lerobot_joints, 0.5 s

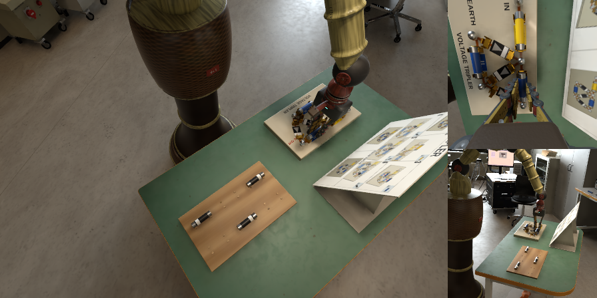R joints -13 39 36 76 0 30 -76, 628 140 914, 0 0 -100, 100 -2 0, 16. Torso joints 409. Base. Camera 811 -371 1629, -40 26 -88, 60 80 -4
{"j1.pos": -13.1, "j2.pos": 38.9, "j3.pos": 35.6, "j4.pos": 75.8, "j5.pos": 0.0, "j6.pos": 29.5, "j7.pos": -75.9, "grip.pos": 12, "t1.pos": 408.9, "forward.pos": 0.0, "left.pos": 0.0, "turn_left.pos": 0.0}

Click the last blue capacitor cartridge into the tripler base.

{"j1.pos": -13.1, "j2.pos": 40.6, "j3.pos": 35.7, "j4.pos": 74.8, "j5.pos": -0.1, "j6.pos": 28.8, "j7.pos": -75.9, "grip.pos": 0, "t1.pos": 408.7, "forward.pos": 0.0, "left.pos": -0.1, "turn_left.pos": 0.0}
